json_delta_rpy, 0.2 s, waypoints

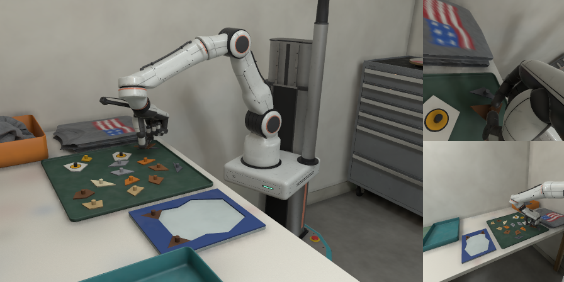R 462 -255 35, -4 -2 -100, -92 -39 5, 0, tips 24 51 154, 26 80 156, 9 63 92, -15 59 82, -31 59 74. Base. Camera 1448 772 575, -75 -56 -35, -60 80 1

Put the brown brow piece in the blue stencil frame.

{"arm": {"position": {"x": 27.1, "y": 12.8, "z": 14.0}, "rotation": {"roll": -0.3, "pitch": 0.5, "yaw": 6.9}, "thumb": {"thumb_x": 0.3, "thumb_y": 2.9, "thumb_z": -1.0}, "index": {"index_x": 0.5, "index_y": -2.9, "index_z": -1.3}, "middle": {"middle_x": 0.0, "middle_y": -0.6, "middle_z": 0.1}, "ring": {"ring_x": 0.1, "ring_y": -0.3, "ring_z": 0.0}, "little": {"little_x": 0.5, "little_y": 0.0, "little_z": -0.1}}}
